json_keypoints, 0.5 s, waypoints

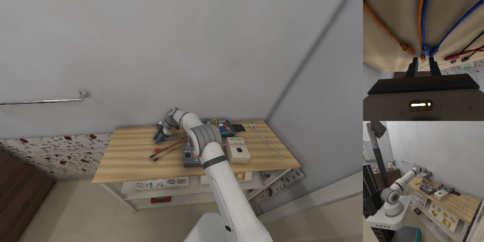R 207 692 18, -69 18 -71, -25 -97 0, 28. Base. Head 46 43. Camera -19 210 663, 51 52 -68, 72 -69 0
{"arm": {"points": [288.8, 670.7, 102.8, 212.5, 714.8, 17.9, 200.6, 668.8, 18.0]}, "base": [0.0, 0.0, 0.000], "head": [0.804, 0.754]}

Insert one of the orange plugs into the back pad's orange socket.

{"arm": {"points": [295.9, 668.8, 98.3, 219.8, 713.2, 13.4, 207.7, 666.7, 13.6]}}
